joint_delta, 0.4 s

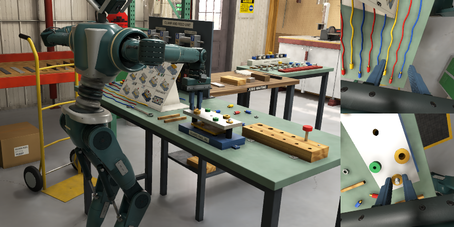R joints 73 114 -79 136 -89 83 123, 229 -427 102, 0 -2 -100, -99 17 0, 23. L joints 101 108 -81 139 -77 106 -58, 227 393 180, 0 0 -100, -100 0 0, 50. Torso joints 420. Base. Camera -752 -1573 506, 57 77 -28, 81 -59 3

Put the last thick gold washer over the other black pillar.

R498498494496500495498515 L500498501500501501502500 B500500500
